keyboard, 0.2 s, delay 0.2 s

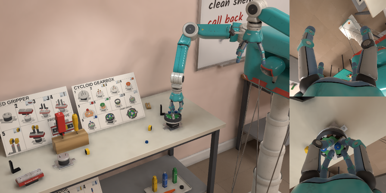R 179 1045 1861, 0 100 0, 56 0 -83, 29, tips 0 -22 124, 21 0 123, 0 21 123, -21 0 123. L 453 544 1433, 0 100 0, -53 0 85, 126, tips 0 73 123, 73 0 123, 0 -73 123, -73 0 123. Base. Camera 1151, -1 45 89, 100 1 0

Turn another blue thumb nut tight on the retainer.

R> f1 q23 x1
